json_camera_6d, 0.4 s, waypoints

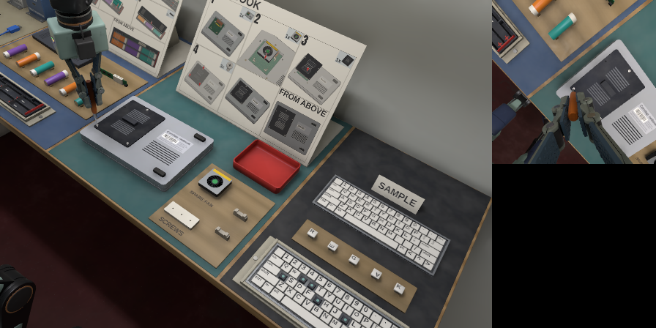R -340 -148 948, -10 68 73, 86 -31 41, 11. Base. Camera 739, 9 -68 -73
{"arm": {"position": [-0.340, -0.148, 0.948], "rotation": [-0.504, -0.665, 0.551, 0.858, -0.315, 0.405], "gripper": 0.011}, "base": [0.000, 0.000, 0.000]}

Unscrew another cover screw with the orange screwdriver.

{"arm": {"position": [-0.344, -0.148, 0.947], "rotation": [0.414, -0.634, 0.653, 0.906, 0.357, -0.227], "gripper": 0.006}, "base": [0.000, 0.000, 0.000]}
